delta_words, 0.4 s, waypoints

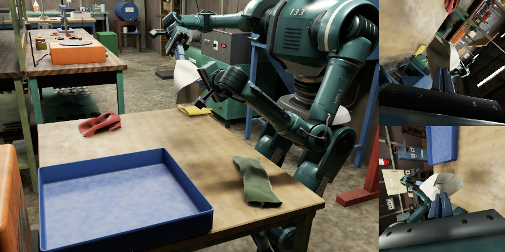R -25 237 1212, 18 57 -80, -42 78 46, 5. L 44 270 1042, -34 26 90, -49 -87 6, 2. Base. Camera 518, 1 37 93, 100 -2 0

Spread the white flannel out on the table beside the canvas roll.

R right 1 down 19 away 13 tipnear 2 cw 4 tipright 2 open 1 L right 2 up 19 near 5 tipnear 7 cw 2 tipleft 12 open 2 B500500500
